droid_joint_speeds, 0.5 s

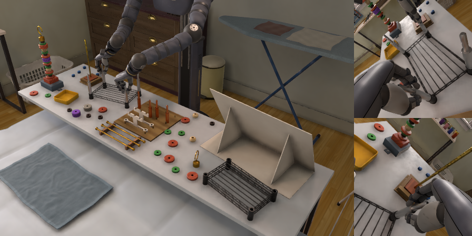R joints 34 -2 -39 70 -15 -113 107, 552 -121 101, 0 0 -100, 18 -98 0, 9, tips 15 36 124, 24 60 125, 6 59 125, -10 43 56, -22 41 51. L joints 57 22 -64 48 95 -62 -72, 625 131 102, 0 0 -100, -15 99 0, 10, tips 15 -35 124, 24 -59 124, 7 -60 125, -11 -43 56, -22 -42 51. Torso joints 815. Base. Camera 1665 1278 982, -65 -51 -57, -62 79 0

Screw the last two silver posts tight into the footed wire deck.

[-0.04, 0.11, -0.09, 0.16, 0.04, 0.12, -0.23, 0.84, -0.003, -0.036, 0.010, 0.002, 0.023, 0.005, 0.000, 0.023, 0.007, 0.000, 0.000, 0.000, 0.000, 0.000, 0.000, -0.05, 0.10, -0.03, 0.22, -0.15, 0.22, 0.46, 0.82, 0.002, 0.027, 0.007, 0.001, -0.016, 0.003, 0.001, -0.020, 0.005, 0.000, 0.000, 0.000, 0.000, 0.000, 0.000, 0.000, 0.000, 0.000, 0.000]
